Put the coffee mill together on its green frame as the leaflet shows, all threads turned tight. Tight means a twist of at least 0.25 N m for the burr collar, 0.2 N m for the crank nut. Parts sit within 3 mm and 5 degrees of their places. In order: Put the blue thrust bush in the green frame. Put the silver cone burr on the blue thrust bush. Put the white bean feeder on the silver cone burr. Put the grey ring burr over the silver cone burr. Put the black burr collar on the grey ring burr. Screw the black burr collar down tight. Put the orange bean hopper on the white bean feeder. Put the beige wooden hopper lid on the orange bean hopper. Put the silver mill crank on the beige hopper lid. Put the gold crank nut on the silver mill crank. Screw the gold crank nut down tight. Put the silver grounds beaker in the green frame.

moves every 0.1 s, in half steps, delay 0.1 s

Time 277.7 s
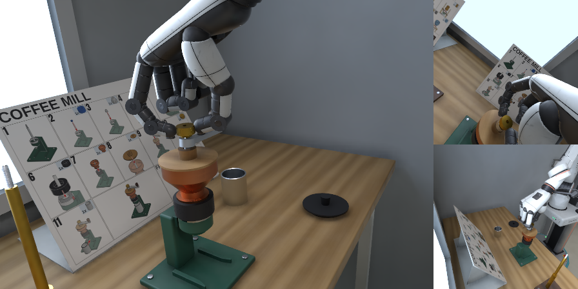C520 R489538368499600500416500554002t510548654i539580656m509563599r486559588l469558579e613430338

Rt506504498i496497498
Rt507503498i495497498
Rt509503498i494498498
Rt509504498i494497498
Rt509504497i494497497
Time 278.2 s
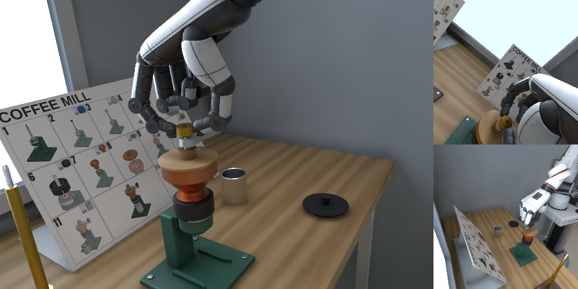C520 R489538368499600500416499554005t513546655i535582657m509563599r486559588l469558579e613430338

Rt509505497i495496497
Rt508506497i496496497
Rt505501500i498501500
Rt502498500i499504500
Rt501496500i500505500
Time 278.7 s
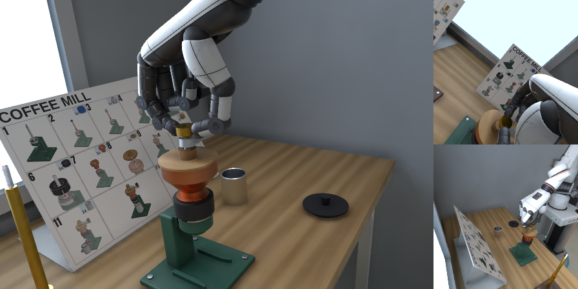C520 R489538368499600500416500554010t523543655i525585656m509563599r486559588l469558579e613430338

Rt498497499i503503500
Rt492500499i508500500
Rt487504500i512497500
Rt487506500i512494500
Rt493506500i507494499
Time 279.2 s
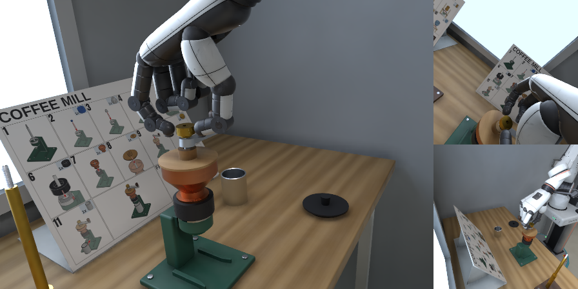C520 R488538368499600500416500554013t516541654i534589657m509563599r486559588l469558579e613430338

Rt500507500i501494499
Rt504508499i496493498
Rt505508498i495493498
Rt505505499
Rt506504498i497497498
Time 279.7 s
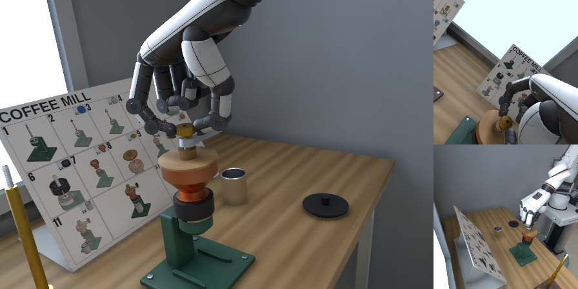C520 R489538368499600500416500554002t510549655i538580656m509563599r486559588l469558579e613430338

Rt507503498i496497498
Rt509503498i495498498
Rt509503498i494498498
Rt510504498i494497498
Rt509505498i494497498
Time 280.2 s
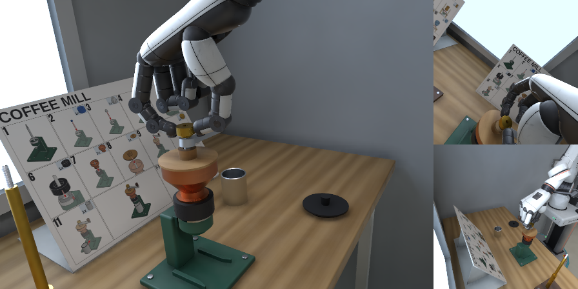C520 R489538368499600500416499554007t516545655i533583656m509563599r486559588l469558579e613430338

Rt508506498i495496498
Rt507507497
Rt503499499i499502500
Rt502496499i500505500
Rt500497500i501505500
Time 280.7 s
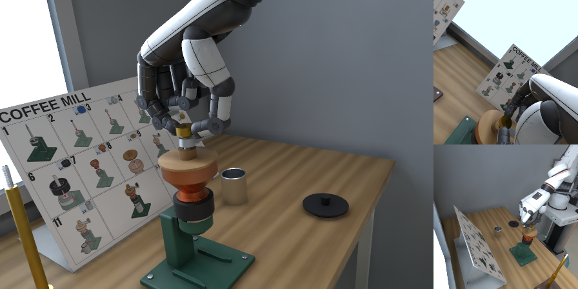C520 R489538368499600500416500554010t524543655i525585656m509563599r486559588l469558579e613430338

Rt495499500i506502500
Rt489502500i511498500
Rt486505500i513495500
Rt489506500i509494500
Rt496506499i503494499
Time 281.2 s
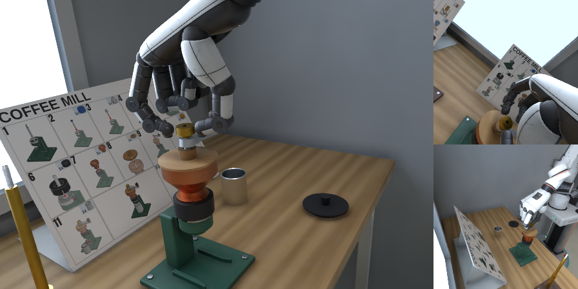C520 R488538368499600500416500553012t514542654i537587657m509563599r486559588l469558579e613430338

Rt503507499i498493498
Rt505508499i495493498
Rt506506499
hold
Rt506504498i496497498
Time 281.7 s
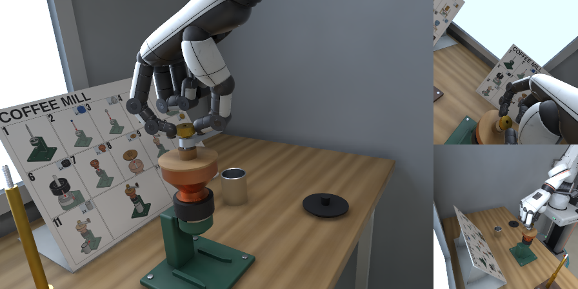C520 R489538368499600500416500554002t511548655i538580656m509563599r486559588l469558579e613430338

Rt508503498i495497498
Rt509503498i494498498
Rt510504498i494497498
Rt510505497i494497497
Rt509506497i495496497
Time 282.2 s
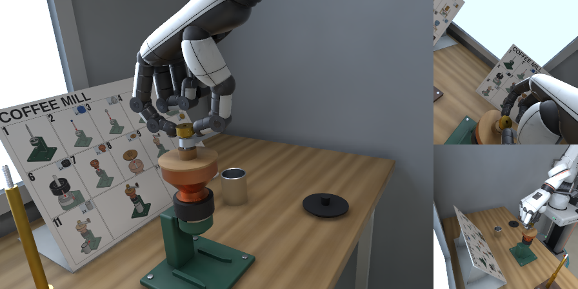C520 R489538368499600500416499554007t517545655i531584657m509563599r486559588l469558579e613430338

Rt507506497
Rt503500500i498501500
Rt502497500i500504500
Rt501496500i500505500
Rt497498499i503503500
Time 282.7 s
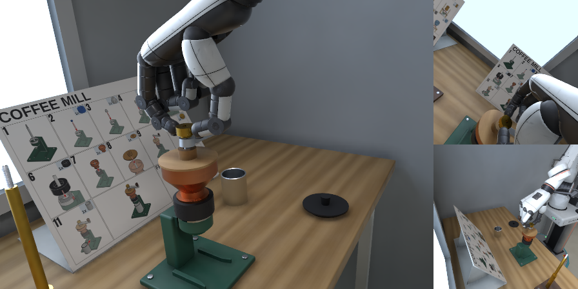C520 R489538368499600500416500554012t524542655i525587656m509563599r486559588l469558579e613430338

Rt491501499i509500500
Rt487504500i513496500
Rt488506500i512494500
Rt493506500i505494500
Rt500507499i499493499
